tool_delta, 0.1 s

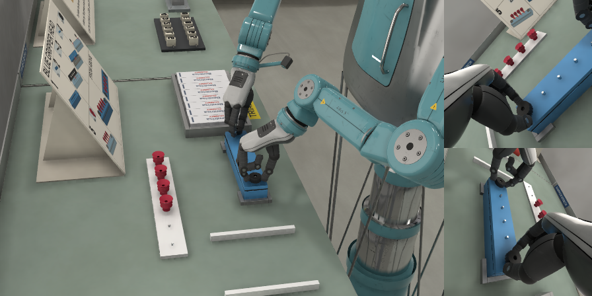R 58 747 1247, 0 100 0, -47 0 -88, 11, tips 16 29 124, 16 65 125, 6 45 62. L 93 747 1059, 0 100 0, 100 0 8, 11, tips 15 -29 124, 15 -66 125, 7 -45 69. Base. Camera 805, 2 54 84, 100 -3 0

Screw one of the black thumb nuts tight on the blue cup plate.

R500500501500500500489t500511497i502487496m500500500 L500500500500500500489t498488498i504511497m500500499
